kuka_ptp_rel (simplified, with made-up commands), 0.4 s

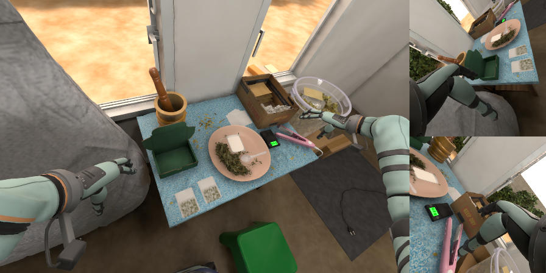R joints 23 60 31 68 117 -76 -42, 567 -588 122, 28 8 -96, 85 43 29, 81, tips 13 -10 103, 18 89 104, 3 90 105. L joints 63 49 -35 143 84 -114 80, 456 76 195, -1 0 -100, -77 64 1, 81, tips 13 10 103, 18 -89 104, 3 -89 105. Torso joints 31. Base. Head -17 30. Camera 318 -28 578, 50 -26 -82, -26 -96 14

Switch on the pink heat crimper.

R: PTP_REL {A1 -2.78, A2 1.44, A3 3.37, A4 3.95, A5 2.42, A6 0.98, A7 1.18}
L: PTP_REL {A1 0.27, A2 -0.91, A3 1.44, A4 1.11, A5 1.63, A6 -2.98, A7 1.48}
SET_torso({t1 -19.2})
